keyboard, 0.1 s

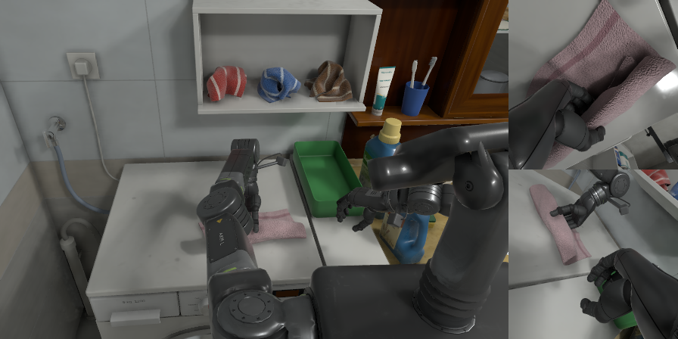R 274 693 748, -20 97 15, -76 -25 60, 29, tips 15 25 124, 21 68 125, 4 69 125, -13 69 122, -27 71 109. L 25 744 760, 11 42 -90, 5 -91 -41, 25, tips 16 -29 124, 21 -70 125, 4 -68 125, -13 -67 122, -27 -67 109. Base. Camera 786, 2 58 82, 100 -3 0

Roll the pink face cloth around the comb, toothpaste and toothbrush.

L> x15
